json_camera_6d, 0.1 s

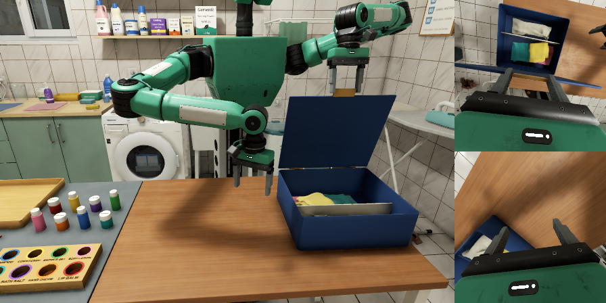R 74 105 796, 1 92 39, -87 -19 46, 89. L 373 -197 844, 1 98 21, -100 2 -4, 70. Base. Camera 1391, 0 -92 -39
{"right": {"position": [0.074, 0.105, 0.796], "rotation": [-0.495, 0.342, -0.799, -0.869, -0.189, 0.457], "gripper": 0.089}, "left": {"position": [0.373, -0.197, 0.844], "rotation": [0.043, 0.207, -0.977, -0.999, 0.021, -0.040], "gripper": 0.070}, "base": [0.000, 0.000, 0.000]}

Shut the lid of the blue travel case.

{"right": {"position": [0.042, 0.119, 0.792], "rotation": [-0.576, 0.322, -0.751, -0.818, -0.221, 0.532], "gripper": 0.089}, "left": {"position": [0.373, -0.181, 0.822], "rotation": [0.043, 0.208, -0.977, -0.999, 0.021, -0.040], "gripper": 0.065}, "base": [0.000, 0.000, 0.000]}
